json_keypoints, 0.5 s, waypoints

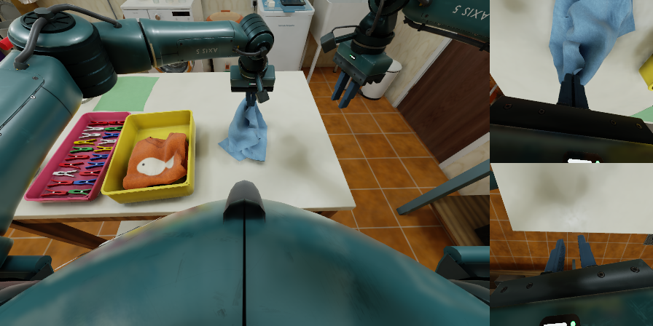R 505 -246 1065, 0 1 -100, 96 28 0, 24. L 582 -19 1000, 31 1 -95, -2 100 0, 2. Base. Head 0 55. Camera 102 0 1355, 57 0 -82, 0 -100 0
{"right": {"points": [504.6, -246.7, 1184.5, 483.4, -251.7, 1064.5, 525.6, -239.6, 1064.6]}, "left": {"points": [544.5, -20.1, 1114.6, 581.4, -8.2, 1000.5, 581.8, -30.2, 1000.5]}, "base": [0.0, 0.0, 0.000], "head": [-0.002, 0.960]}

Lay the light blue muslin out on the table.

{"right": {"points": [504.6, -246.9, 1184.3, 483.3, -251.9, 1064.3, 525.5, -239.8, 1064.4]}, "left": {"points": [571.3, -19.7, 1085.5, 612.9, -7.9, 973.0, 613.3, -29.2, 972.9]}, "base": [0.0, 0.1, 0.000], "head": [-0.003, 0.959]}
